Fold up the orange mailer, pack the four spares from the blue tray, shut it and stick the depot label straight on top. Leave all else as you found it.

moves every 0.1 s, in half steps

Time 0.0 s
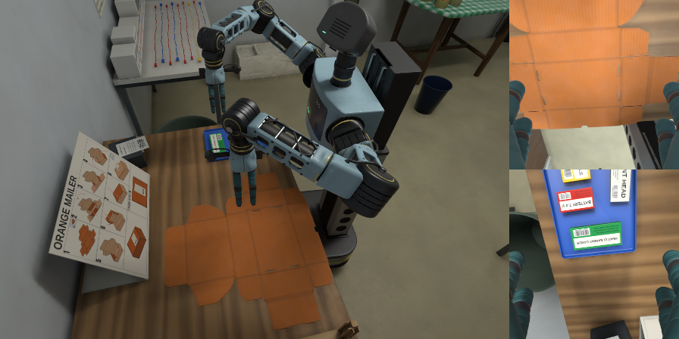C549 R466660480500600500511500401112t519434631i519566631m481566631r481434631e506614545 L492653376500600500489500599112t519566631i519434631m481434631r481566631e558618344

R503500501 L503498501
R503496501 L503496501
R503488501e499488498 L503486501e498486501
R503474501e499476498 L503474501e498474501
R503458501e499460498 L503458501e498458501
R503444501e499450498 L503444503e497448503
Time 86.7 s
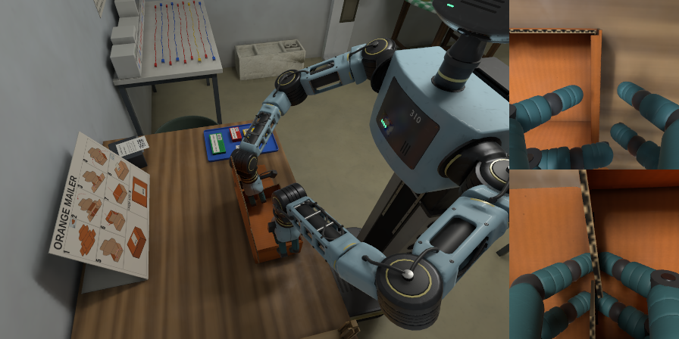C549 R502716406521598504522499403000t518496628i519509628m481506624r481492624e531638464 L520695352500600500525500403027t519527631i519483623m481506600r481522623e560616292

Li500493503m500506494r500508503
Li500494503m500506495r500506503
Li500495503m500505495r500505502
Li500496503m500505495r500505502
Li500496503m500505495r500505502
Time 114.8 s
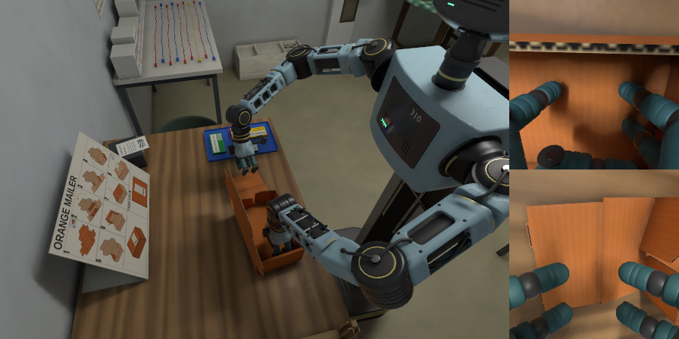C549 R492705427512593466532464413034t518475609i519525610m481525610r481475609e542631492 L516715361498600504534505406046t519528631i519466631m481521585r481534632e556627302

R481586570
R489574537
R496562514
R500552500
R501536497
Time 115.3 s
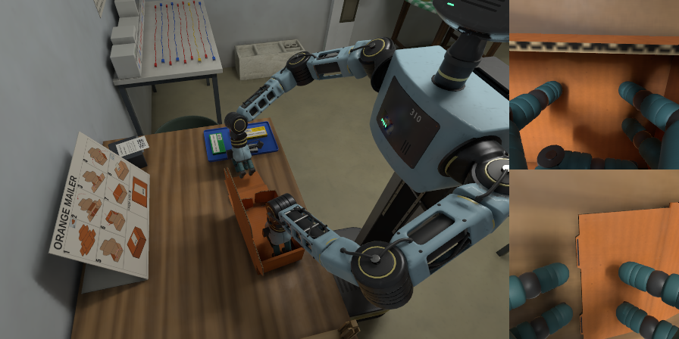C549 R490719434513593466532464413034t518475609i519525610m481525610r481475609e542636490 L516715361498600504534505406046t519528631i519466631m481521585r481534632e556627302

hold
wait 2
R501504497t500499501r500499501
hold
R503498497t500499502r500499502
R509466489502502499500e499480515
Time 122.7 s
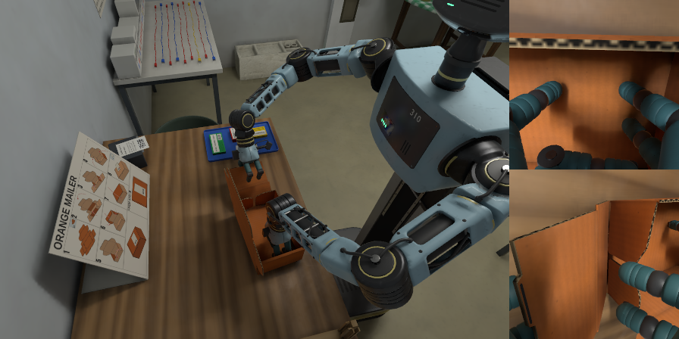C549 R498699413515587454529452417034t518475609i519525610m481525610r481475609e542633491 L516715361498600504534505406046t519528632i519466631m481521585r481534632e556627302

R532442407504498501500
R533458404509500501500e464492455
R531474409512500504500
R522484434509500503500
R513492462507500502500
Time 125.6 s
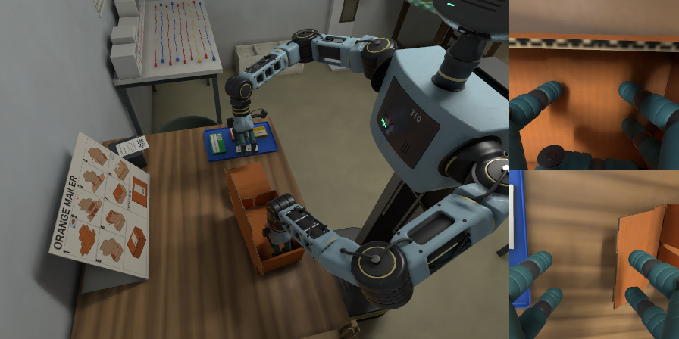C549 R490686442507598479533478408068t519456631i519540632m481540632r481459631e545621501 L516715361498600504534505406046t519528631i519466631m481521585r481534632e556627302

R486604545500500500500
R497602516497500499500
R504590492496500499500
R511562469496500499500
R516532453496500499500
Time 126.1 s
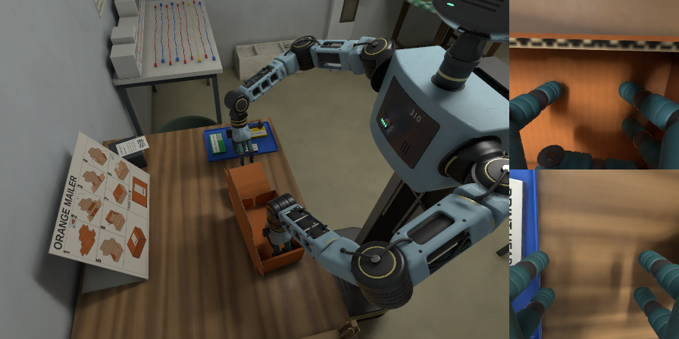C549 R489704446508597477532476409074t519455631i519545631m481545631r481455631e545627498 L516715361498600504534505406046t519528631i519466631m481521585r481534632e556627302

R521502442496500499500
R523478435
R523466431
R524460427e483492487
R526462422497500499500
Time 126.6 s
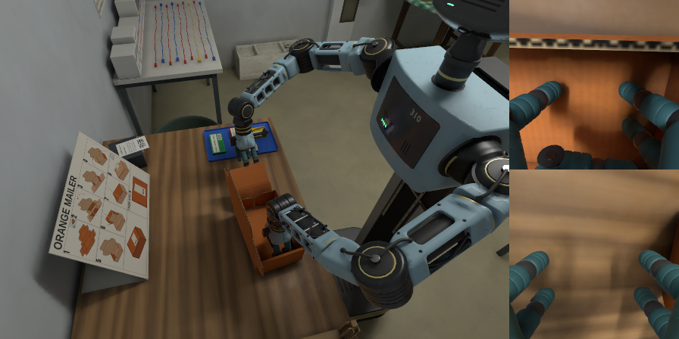C549 R493701434508597475532474409074t519455631i519545631m481545631r481455631e544627496 L516715361498600504534505406046t519528631i519466631m481521585r481534632e556627302

R528466419i500501499
R529470416495500497500
R528476415493500498500
R528480415491500497500
R529484416488500496500
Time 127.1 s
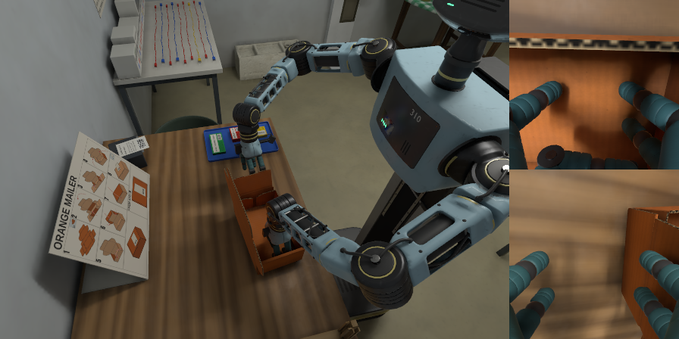C549 R499695418510596472532471410075t519455631i519546631m481545631r481455631e540628492 L516715361498600504534505406046t519528631i519466631m481521585r481534632e556627302

R521490438488500496500
R513494464
hold
Ri500502501m500502500
hold
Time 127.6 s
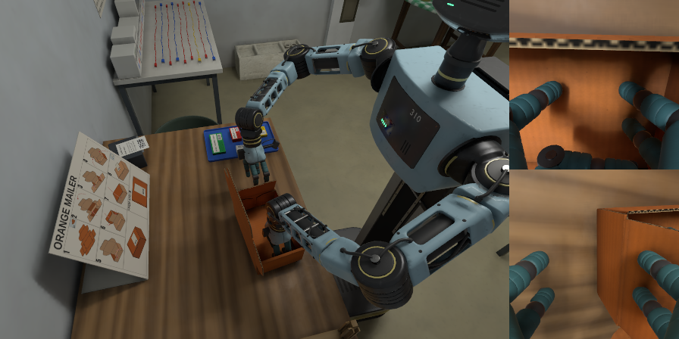C549 R502694411511594467531466411073t519455631i519544631m481544631r481455631e539629490 L516715361498600504534505406046t519528631i519466631m481521585r481534632e556627302

hold
Ri500503500m500503499
R502502493499500498500t500503496i500497494m500497494r500504495
R508510474486500496500t500506492i500496493m500496492r500505493
R517520450473500490500t500506491i500495491m500495491r500506491
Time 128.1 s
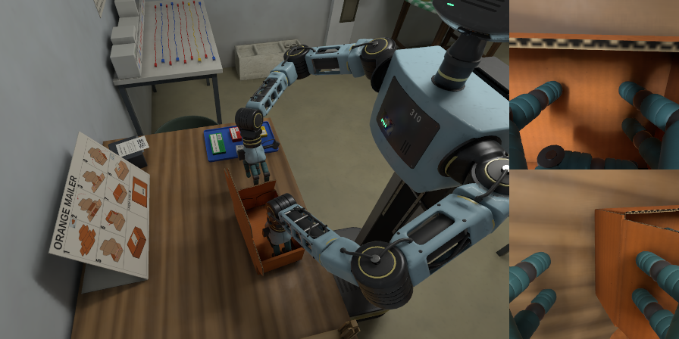C549 R502694410512593466531464412067t519458627i519541628m481541627r481458628e539630490 L516715361498600504534505406046t519528631i519466631m481521585r481534632e556627302

R521532436466500488500t500506492i500496492m500495492r500505492
R523542431466500488500t500506493i500496492m500495493r500505492
R521544438474500492500t500507494i500496494m500495494r500506494e502534476
R518544447t500507494i500495494m500495494r500506494e498526475
R513540464503500501500t500506495i500495495m500495495r500507494
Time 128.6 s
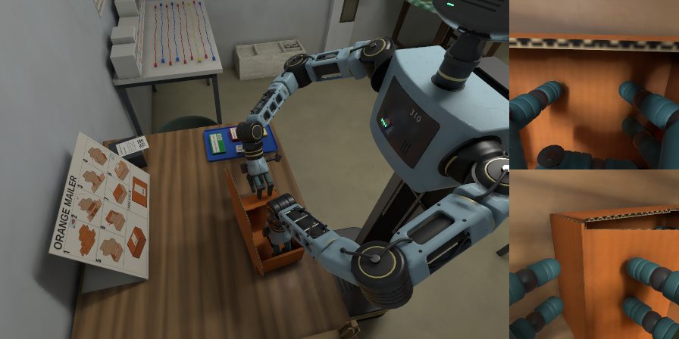C549 R506701398519584449528445421046t519469615i519531616m481531616r481467617e540637486 L516715361498600504534505406046t519528631i519466631m481521585r481534632e556627302

R509538476519500506500t500504496i500496496m500496496
R504532486529500511500t500503497i500497497m500497497r500504496
R503530491536500513500t500502497i500498497m500498497r500503497
R501530496539500514500t500499500i500501500m500501500
R501530496541500516500t500502499i500496499m500496499r500504499
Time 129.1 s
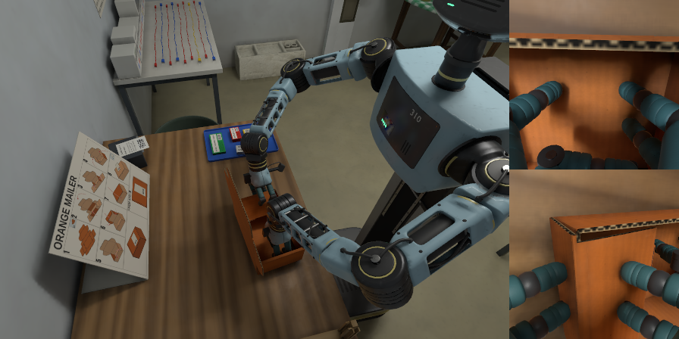C549 R507708396513592463531461413036t519474610i519526611m481526610r481473611e536637479 L516715361498600504534505406046t519528631i519466631m481521585r481534632e556627302

R499530498543500515500t500502500m500496499
R498526501543500515500t500503499
R497524503541502514500m500498500
R496520506539500514500
R496518508536500513500i500499500r500502500
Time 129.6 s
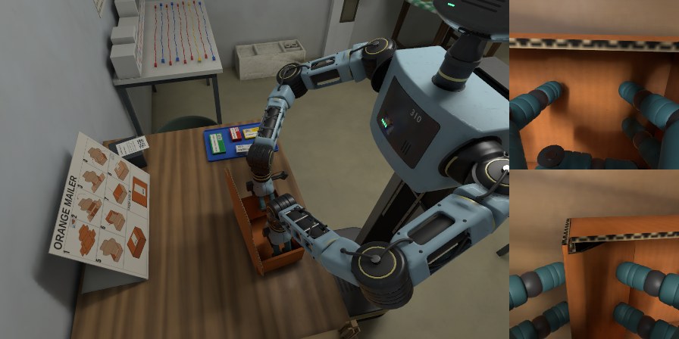C549 R507712397504599489533489406031t519476610i519523610m481523609r481476611e532637470 L516715361498600504534505406046t519528631i519466631m481521585r481534632e556627302

R497514509534500512500
R495510510527500510500t500504498i500496497m500496498r500504497
R495510510519502506500t500505497i500495497m500495497r500505496
R495508510509500503500t500504498
R497506509503500501500t500503499m500496498
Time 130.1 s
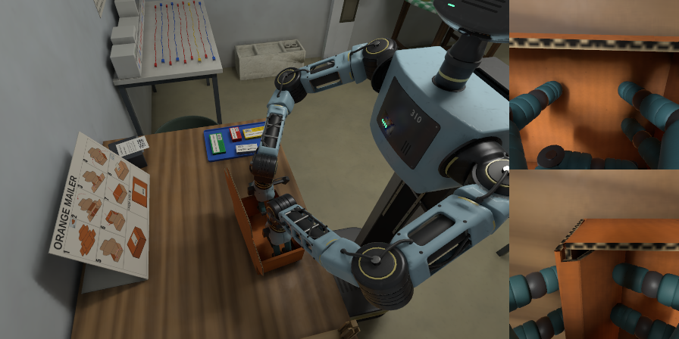C549 R506715399498600506533506406023t519481607i519520608m481520608r481480607e531637464 L516715361498600504534505406046t519528631i519466631m481521585r481533632e556627302

R498504507498500501500i500497499
R497502505i500497499m500496499r500501500
Rr500501500
hold
R500500500t500501500i500497499m500496499r500502500 L500500500500500500500
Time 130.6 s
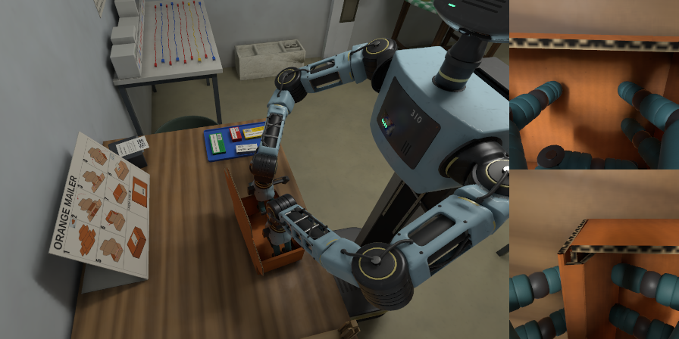C549 R506715399498600505534506406020t519482607i519519607m481519608r481482607e531637465 L516715361498600505534505406046t519527631i519466631m481521585r481533632e556627302

Ri500496499
Rt500502499i500495498m500495498r500503499 Lt500502499r500502499
R501500502 Lr500503498
Rt500503499m500495498r500504498 Lr500504497
R503500503497500499500i500495497m500495497r500504497 L504502499
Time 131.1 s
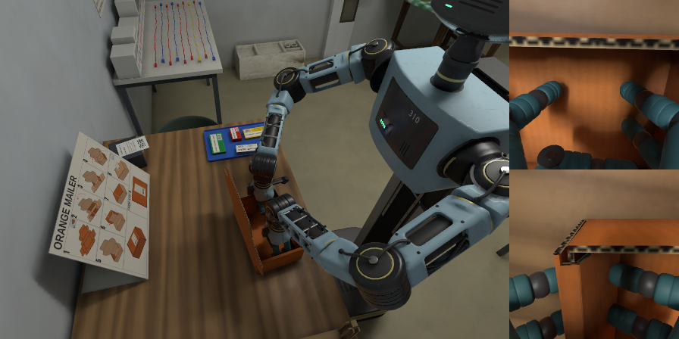C549 R505715399498600505533505406018t519483607i519517607m481517607r481483607e531637465 L516715361498600504534505406047t519529631i519466631m481521585r481533630e556627302

R502502506489500493500t500503498m500494497r500505497 L504510499504500501500t500499501r500505499
R503504508482500489500t500503498i500494497m500493496 L505516496r500505500
R503506508477502487500t500504498i500493496r500505497 L505516496504500501500t500498501r500505501
R502506506474502486500m500492495r500505497 Lt500497502r500503502
R502506506474500486500t500503498i500491494m500491494r500505497 Lt500496502r500501502
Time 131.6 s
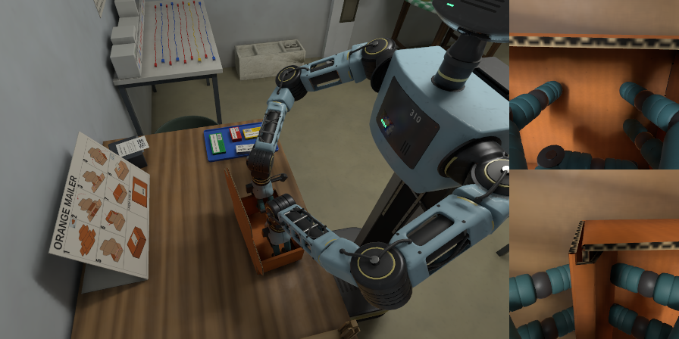C549 R506715399504600494533493406017t519485607i519518608m481517607r481485605e532637469 L516715361498600505534505406047t518528631i519466631m481521585r481535631e556627302

R504506505474500486500t500503498m500490494r500505498 Lr500500502
R504506505474500486500i500490493m500489493
R504506505477500487500t500504498i500489493r500505499 Lt501500500r500502501
Rt500504497i500489492m500488492
Rr500505499
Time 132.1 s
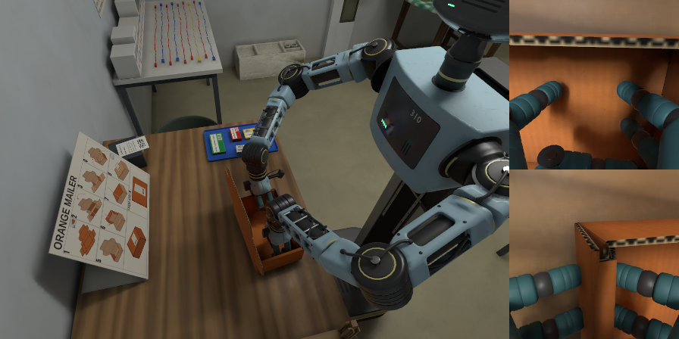C549 R507715398513597479532476408015t519486606i519517608m481517608r481486604e535639474 L516715361498600504534505406045t519527632i519466631m481521585r481533632e556627302

Rt500504497i500488491m500487491 Lt500502499r500502499
Ri500487490m500486490r500505500 Lt500504498r500503498
Ri500487490r500505500 Lt500505498r500504498
Rt500504496i500488490r500505500 L503516497
Rt500504496r500505500 Lt500503501r500502501
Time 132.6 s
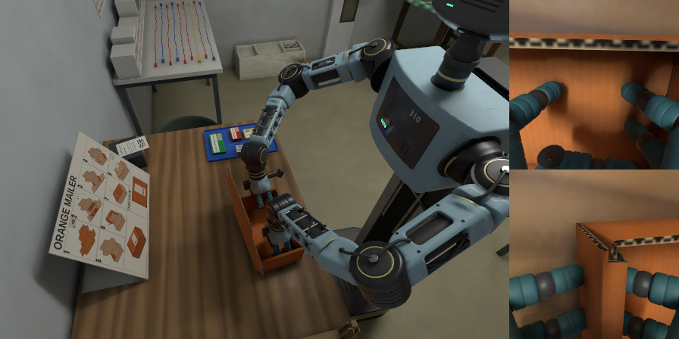C549 R506716399513597478532475409009t519487606i519513606m481512605r481488603e535639474 L516716361498600504534504406048t519530629i519466631m481521585r481536629e556628302

Rt500504496 Lt500501503r500499502
R503502501502500499500t500509495i500489494m500489494r500509499
R503504501514500504500 Lr500498502
R503504501526500508500i500489493 Lr500498502
R503506501536498513500t500507495i500489491m500489492
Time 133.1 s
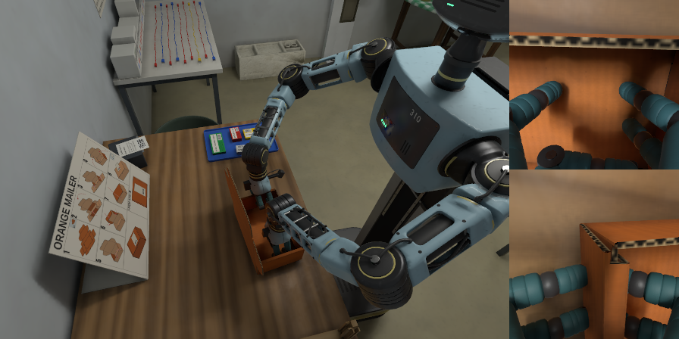C549 R506716399511598484532481407004t519490606i519510605m481510605r481490604e534638473 L516715361498600504534505406046t519528631i519466631m481521585r481534631e556628302

R503508501538498513500r500508497 Lr500498502
R503506501522498508500
R502506499504500501500 Lr500499501
R504504499490500495500t500507494i500490494m500490494r500509496
R504504499482500491500
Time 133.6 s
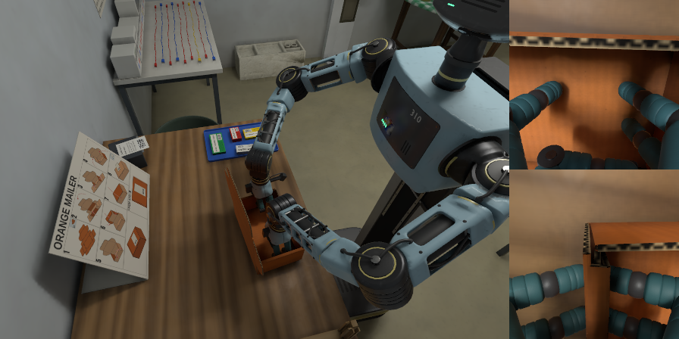C549 R506716400506600496533494406003t519490606i519509604m481509605r481490605e532638469 L516715361498600504534505406046t519528631i519466631m481521585r481534632e556627302

R503504497478500491500
R503504497478500491500
R503504497476500491500
R503504497478500491500
hold
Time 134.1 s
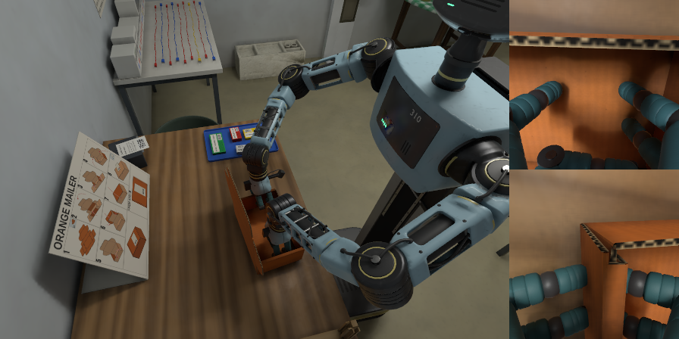C549 R506716399512598481532479408004t519490606i519510606m481510606r481490605e535639473 L516715361498600504534505406046t519528631i519466631m481521585r481534631e557627302

hold
R504504499495500497500t500507494i500489491m500489491
hold
hold
hold
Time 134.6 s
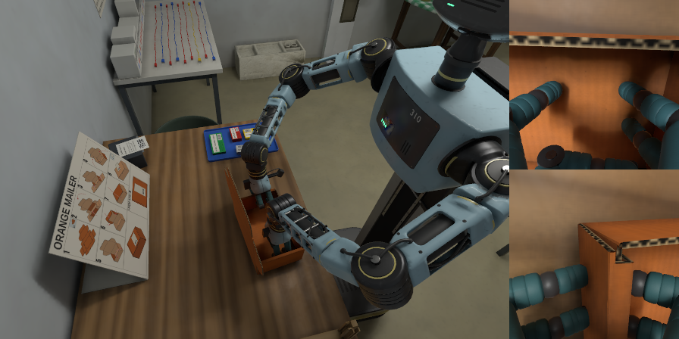C549 R507716399513597478531475408004t519490606i519510606m481510606r481490605e535639475 L516715361498600504534505406046t519528631i519466631m481521585r481534631e557627302

R502492499511498503500t500505496i500492493m500492494r500506497
R502476499523498507500t500502499i500497498m500497498r500502499e481478481
R496446499529498511500t500499500i500501500m500501500r500499500
R488416496530500515500t500496500i500503500m500503500r500497500 Lr500501499
R481396494527500516500t500494500i500505499m500506499r500495500
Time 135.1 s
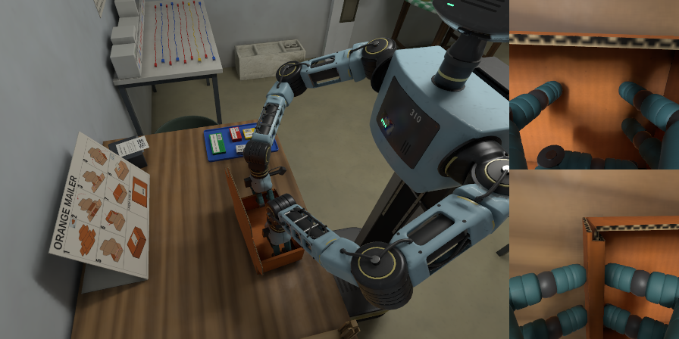C549 R506707400507599492533491406010t519487606i519513607m481512607r481487606e532635472 L516715361498600504534505406046t519528631i519466631m481521585r481534631e557627302

R478394491520500516500t500487502i500513501m500513501r500487502 Lr500502499
R482420491515500512500i500511502r500488503
Rt500493502m500508502r500492503
Lr500501500
Ri500502501
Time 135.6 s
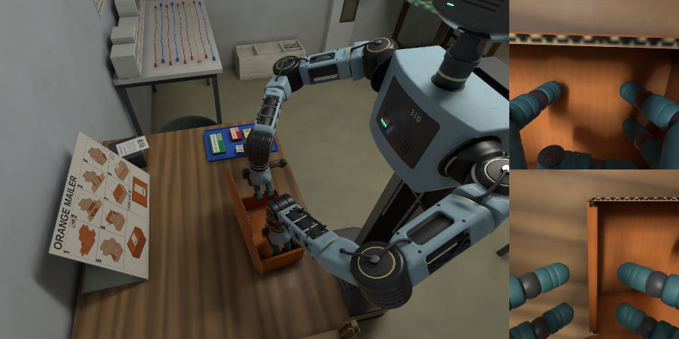C549 R503695399500600500533500406032t519475609i519524609m481524609r481476609e529629470 L516715361499600505534505406047t518529631i519466631m481521585r481534631e556628302

hold
hold
Rt500505506i500496503m500496503r500504503
Rt500506506
Rt500506506i500496503m500496503r500504503
Rt500507505i500496503m500490495r500504503
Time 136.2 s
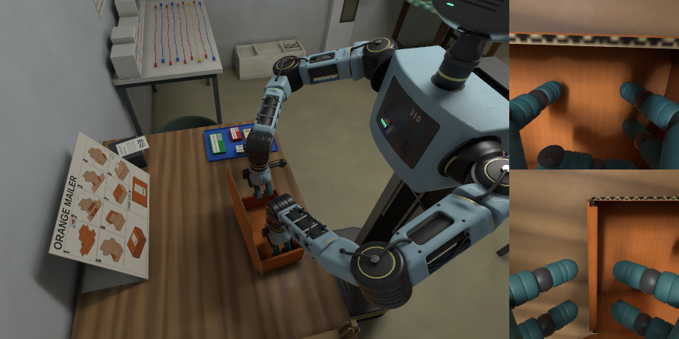C549 R503695399500600500533500406023t519481616i519521612m481520612r481479612e529629469 L516715361499600505534505406047t518529631i519466631m481521585r481534631e556628302

Rt500507505i500496503m500490495r500504503
Rt500504506i500495503m500490495r500503503
Rt500499506i500495503m500492496r500500503
Rt500495506m500493496r500498503
Rt500492506i500499503m500493496r500497503
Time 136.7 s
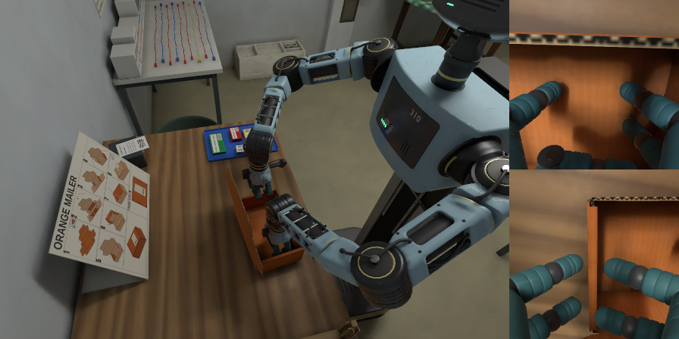C549 R503695399500600500533500406016t519482625i519515617m481507605r481481617e529629469 L516715361499600505534505406047t518529631i519466631m481521585r481534631e556628302

Rt500492505i500501503m500493497r500497503
Rt500492505i500502503m500494497r500497503
Ri500503503m500494497r500497503
Ri500503503m500494497r500497503
Ri500503503m500494497r500497503
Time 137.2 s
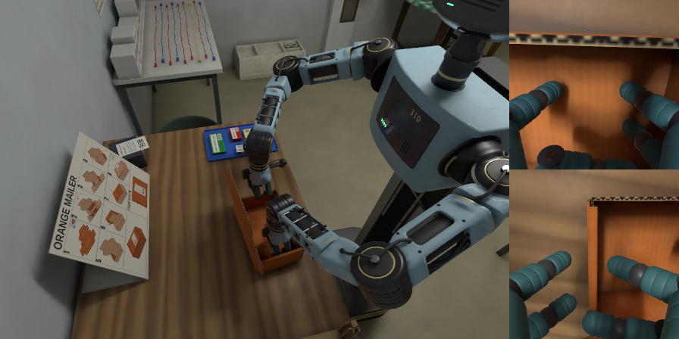C549 R503695399500600500533500406029t519473631i519518621m481498600r481476621e529629469 L516715361499600505534505406047t518529631i519466631m481521585r481534631e556628302

Ri500495502m500495501r500505502
Ri500503503m500494497r500496503
Ri500505503m500494496r500495503
Ri500507503m500494494r500492503
Ri500506503m500494494r500494502
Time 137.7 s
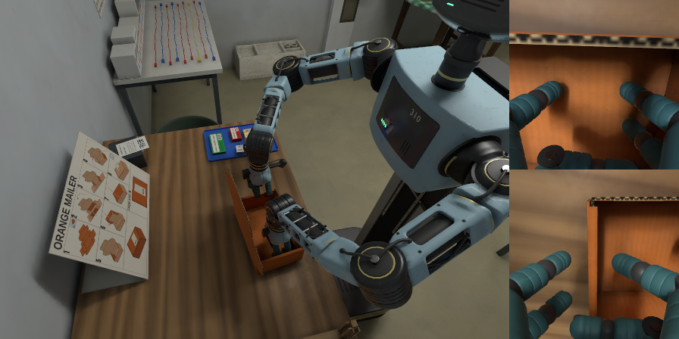C549 R503695399500600500533500406033t519473631i519523625m481490596r481471626e529629469 L516715361499600505534505406047t518529631i519466631m481521585r481534631e556628302

Ri500505503m500495495r500494502
Ri500505502m500495495r500495502
Ri500505502m500495495r500496502
Ri500505502m500495495r500496502
Ri500504502m500495495r500496502
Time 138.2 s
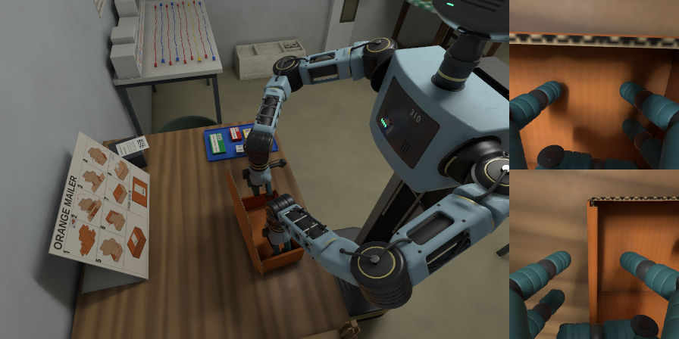C549 R503695399500600500533500406040t519473631i519530629m481482589r481464628e529629469 L516715361499600505534505406047t518529631i519466631m481521585r481534631e556628302

Ri500504502m500496495r500496502
Ri500504502r500495502
Rr500495501
Rr500495501
hold
R501502497
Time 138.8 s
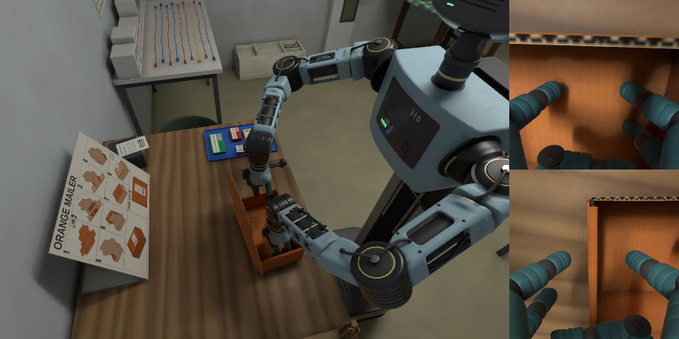C549 R503695399500600500533500406045t519473631i519534631m481479585r481457631e529629469 L516715361499600505534505406047t518529631i519466631m481521585r481534631e556628302

R501518497
R499534498r500499500
R499548498
R499554498
R501548497
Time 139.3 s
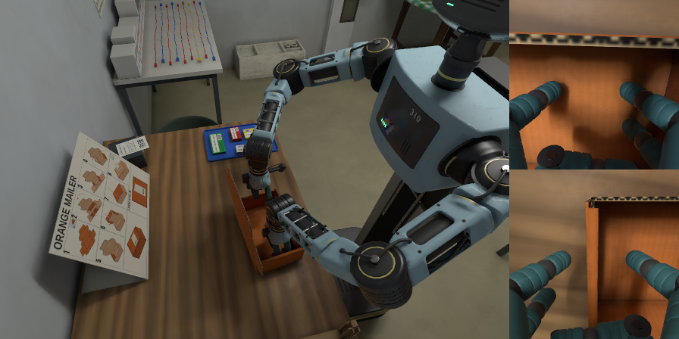C549 R503702399500600500533500406045t519473631i519534631m481479585r481456631e529632468 L516715361499600505534505406047t518529631i519466631m481521585r481534631e556628302

R502540499
R502532499
R500528500
hold
hold
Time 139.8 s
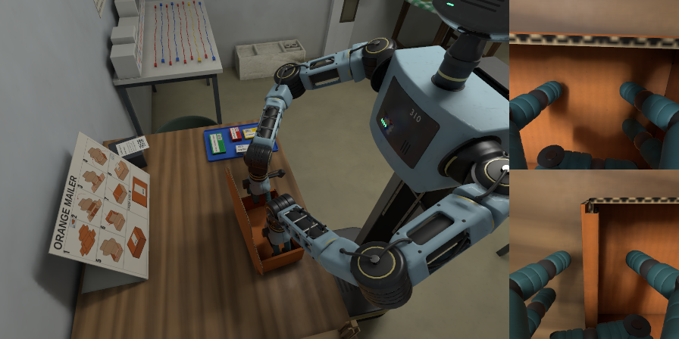C549 R503708399500600500534500406045t519473631i519534631m481479583r481456631e530634467 L516715361499600505534505406047t518529631i519466631m481521585r481534631e556628302

R502508499m500500502
Rm500500505
Rm500500506
Rm500501507
Rt500508500i500493500m500502507
Rt500515499i500493502m500502508
Rt500520495i500486498m500503509
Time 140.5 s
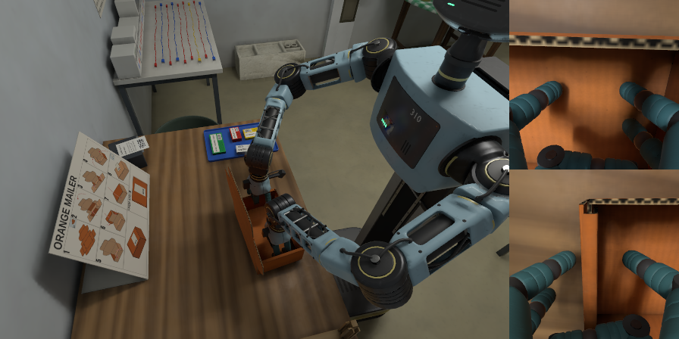C549 R503708399499600500533500406033t519480631i519530632m481479582r481456631e530634467 L516715361499600505534505406047t518529631i519466631m481521585r481534631e556628302

Rt500520493i500486497m500503509
Rt500519491i500486497m500504509
Rt500521488i500487496m500503508
Rt500521487i500487495m500501506
Rt500521487i500487495m500498503
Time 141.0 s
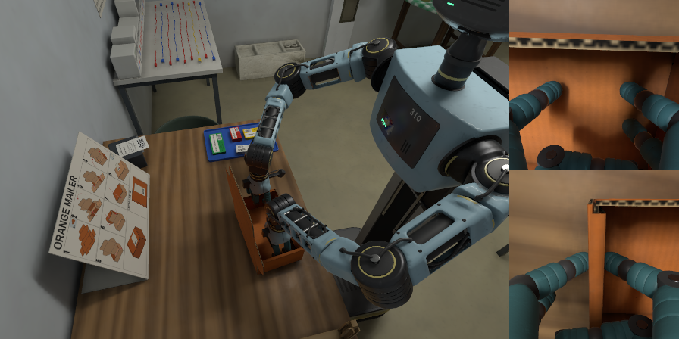C549 R502708399499600500534501406005t519492628i519513628m481482585r481456631e530634467 L516715361499600505534505406047t518529631i519466631m481521585r481534631e556628302

Ri500488494m500495499
Ri500488494
Rt499520487m500495499
hold
hold
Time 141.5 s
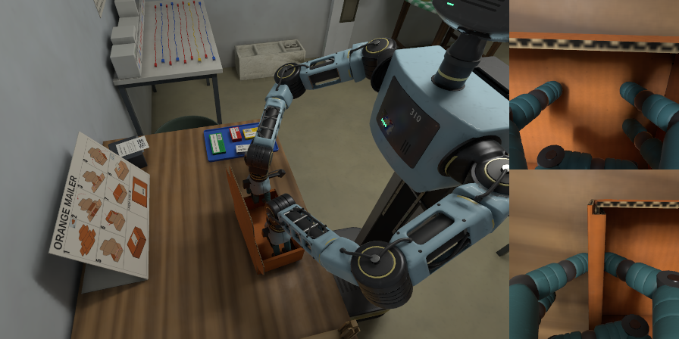C549 R503708399499600501534501406004t518492628i519512627m481478580r481456631e530634467 L516715361499600505534505406047t518529631i519466631m481521585r481534631e557628302

R503508495
R503514495
R503518495
R503522495
R503526495
R503528495m500503509
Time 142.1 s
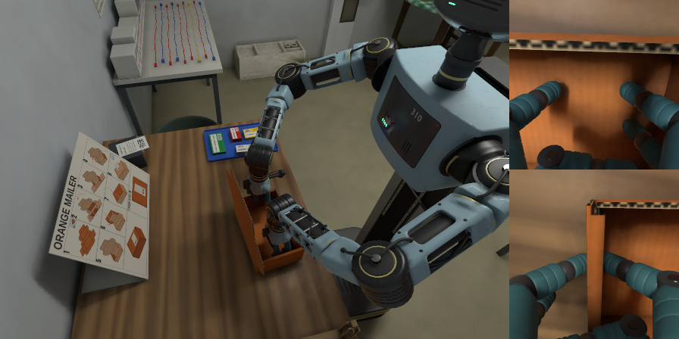C549 R503709399499600501535501406003t518492627i519511627m481478578r481456631e530634467 L516715361498600505534505406047t518529631i519466631m481521585r481534631e556628302

hold
Rm500503510
R503528495m500503510
hold
Rm500503510
Lr500500501
Rt500505496i500506499m500500506
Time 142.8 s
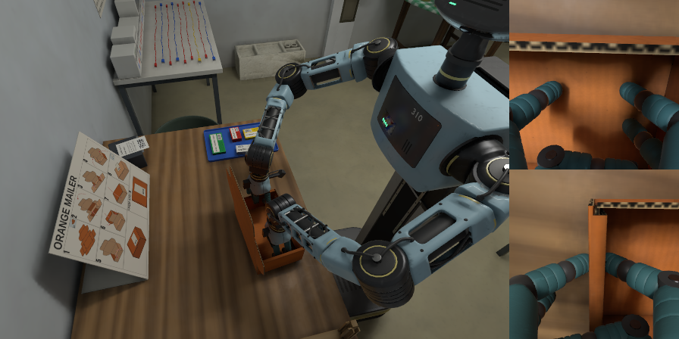C549 R502709399498600500534500406004t518492627i519512627m481479579r481456631e531635467 L516715361498600505534505406047t518529631i519466631m481521585r481534631e556628302

Rt500488499i500505498m500501507
Rt500490499i500505498m500502509 Lr500500501
Rt500488499i500507499m500503510 Lr500500502
Rt500490501i500509501m500503510
Rt500496501i500510501 Lr500502501
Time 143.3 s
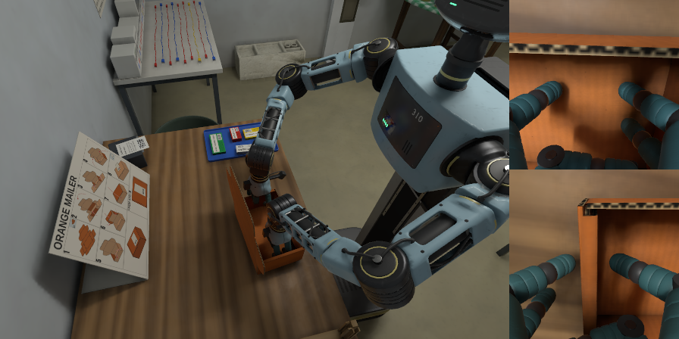C549 R503709398498600499534500406029t518476626i519522625m481477575r481456631e531635467 L516715361498600504534505406046t518528631i519466631m481521585r481533632e557628302

Rt500501502i500507501
Rt500503501m500503510
Rt500503501
hold
hold
R501476504e493482504 L503480495
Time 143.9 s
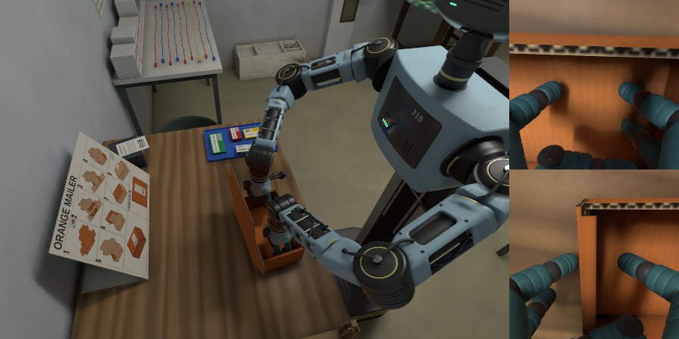C549 R503709398498600499533500406031t518480628i519527626m481477575r481456631e531635467 L516715361498600505534505406046t518528631i519466631m481521585r481533631e557628302

R504432507 L504442494504502501500
R516406528501502496500m500503510 L505404490504502501500r500501499
R534402556t500498501i500500502m500502507 L511382488
R552428592t500496502i500498502m500500502 L523384475500502500500r500500499
R557454618t500495502i500497502 L531396460497502499500
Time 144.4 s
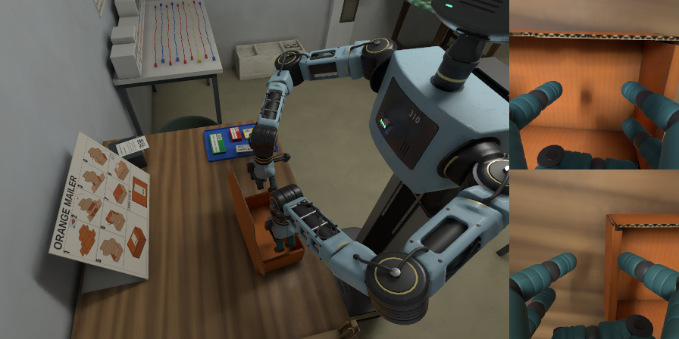C549 R507695407499600499533500405033t518477629i519526628m481480586r481456631e531628477 L518697358497600507533507406049t519531632i519466631m481521585r481534631e559620295

R558474635t501496502i500498502m500499498 L542428437495500497500e538452443
R556484635i500500502 L555460418492500496500
R542490600t500498501i500501502 L567488406490500495500
R528492558i500502502 L570504407490500495500
L555508431
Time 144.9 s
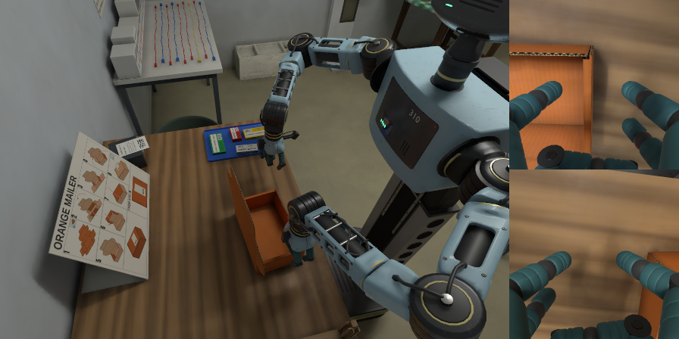C549 R515692428500600499533499405037t518473631i519527631m481479585r481456631e543623497 L529691342498600502533502406049t519531632i519466631m481521585r481534631e570613282

L532508458
L515504482497500497500
hold
hold
hold
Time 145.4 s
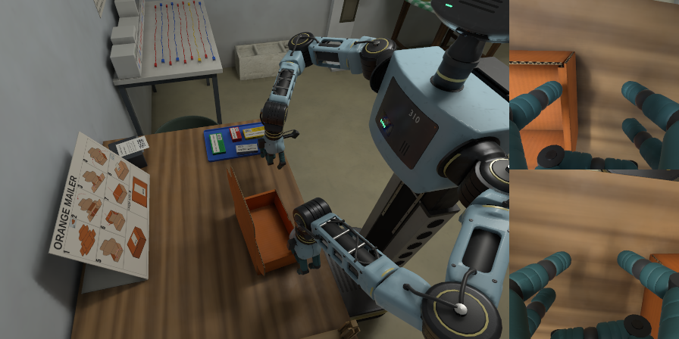C549 R515692428500600500533500405038t518473631i519527631m481479585r481456631e544623498 L531692339500600500533500406049t519531632i519466631m481521585r481534631e573613279

L502500499
hold
R503500501
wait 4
Rt500494502i500505502m500504514r500496501
Rt500482503i500518503m500525539r500489501
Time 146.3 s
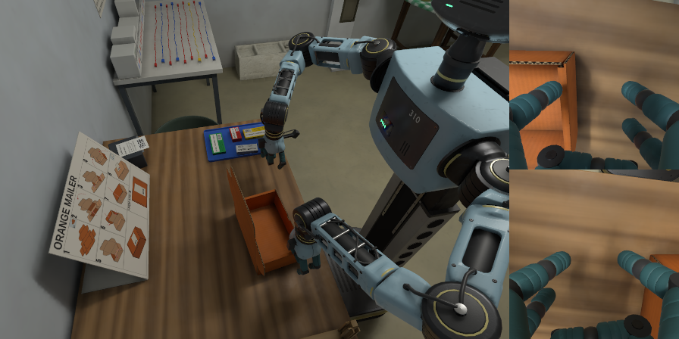C549 R515692428500600500533500405040t518472632i519528631m481479587r481455631e544623498 L531692339500600500533500406049t519531632i519466631m481521585r481534631e573613279

Rt500470502i500531502m500564548r500483501
Rt500470498i500533498m500581532r500482499
Rt500478497m500567511
Rm500539497
hold
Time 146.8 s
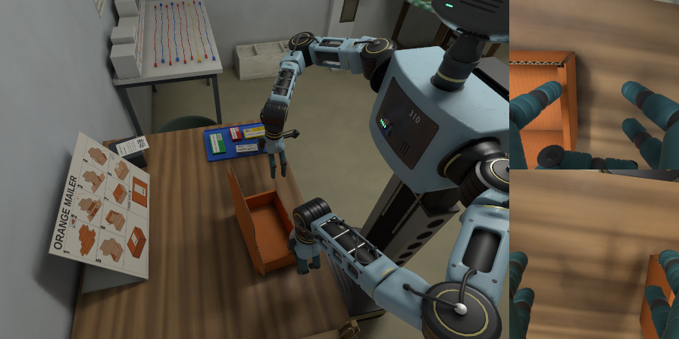C549 R515692428500600500533500405112t518435632i519564632m481560633r481435631e544623498 L531692339500600500533500406049t519531632i519466631m481521585r481534631e573613279

Rr500499500
Lm500500501
Ri500501500 Lt500505501i500495501m500496514r500505501
Lt500517502i500485502m500473540r500515502
Lt500526501i500476502m500441548r500524502
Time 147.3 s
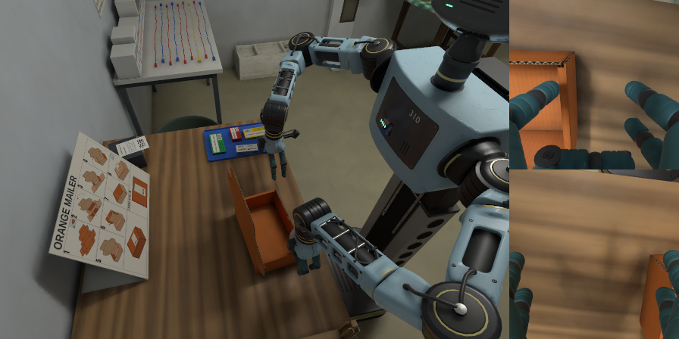C549 R515692428500600500533500405112t518434631i519566631m481566631r481434631e544623498 L531692339500600500533500406060t519537633i519461632m481517600r481539632e573613279

Lt500526498i500475499m500424533r500525499
Lt500519497i500481498m500434511r500519498
Lm500459498
Lm500480496
Lm500492498
